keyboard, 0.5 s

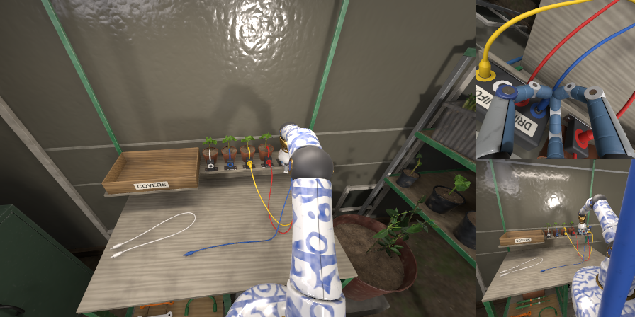R 246 603 688, 19 96 22, -97 21 -12, 0, tips 0 -14 133, 6 1 134, -4 1 134. Base. Camera 795, 0 62 79, 100 0 0

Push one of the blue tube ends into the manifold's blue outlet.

> a1 r7 w4 i16 q5 j2 z19 thumb 0 8 -7 index -8 -5 -14 middle 9 -4 -14
